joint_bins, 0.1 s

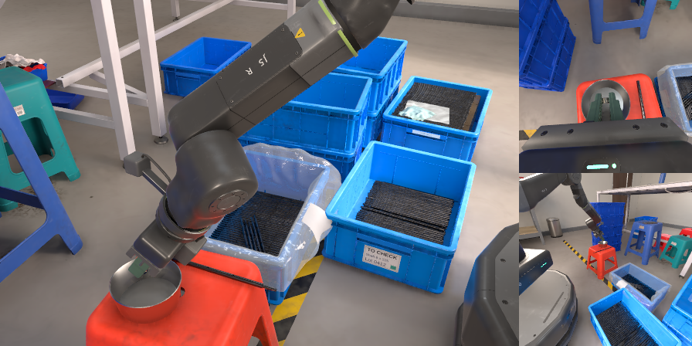R joints -69 78 50 143 -24 55, 329 712 341, 41 41 -81, 71 -71 0, 13. Torso joints 92. Camera -196 745 815, 78 -32 -54, -38 -92 0

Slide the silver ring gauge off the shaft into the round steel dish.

128 132 125 127 128 129 0 128
